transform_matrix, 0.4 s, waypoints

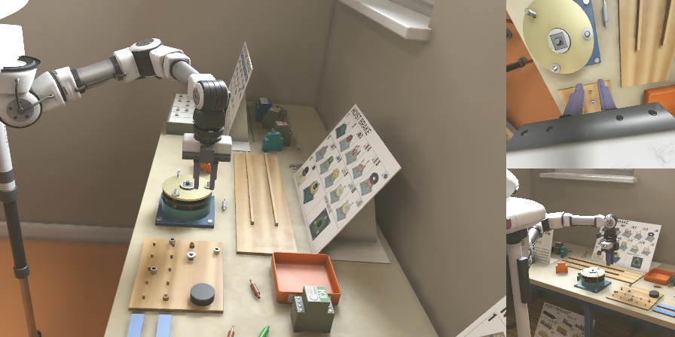R 723 -191 136, 0 0 -100, 100 -1 0, 26. Base. Camera 692 -1167 684, 13 88 -45, 99 -9 11
matrix: 0.008 1.000 -0.002 0.723 1.000 -0.008 0.001 -0.191 0.001 -0.002 -1.000 0.136; gripper: 0.026
base: 0.000 0.000 0.000

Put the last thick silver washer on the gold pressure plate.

matrix: -0.010 1.000 -0.003 0.707 1.000 0.010 0.001 -0.286 0.001 -0.003 -1.000 0.118; gripper: 0.031
